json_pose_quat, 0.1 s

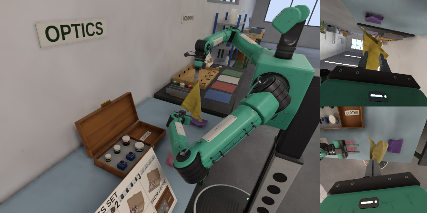R 469 -109 399, 0 15 -99, 17 -97 -15, 2. L 455 28 208, 0 -96 -27, 100 0 -1, 33. Base. Camera 155 1039 829, 38 -79 -48, -88 -46 6
{"right": {"position": [0.469, -0.109, 0.399], "rotation": [0.076, -0.993, -0.087, -0.008], "gripper": 0.002}, "left": {"position": [0.455, 0.028, 0.208], "rotation": [0.425, 0.562, 0.564, -0.429], "gripper": 0.033}, "base": [0.000, 0.000, 0.000]}

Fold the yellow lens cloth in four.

{"right": {"position": [0.469, -0.109, 0.398], "rotation": [0.067, -0.989, -0.131, -0.012], "gripper": 0.000}, "left": {"position": [0.454, 0.029, 0.208]}}
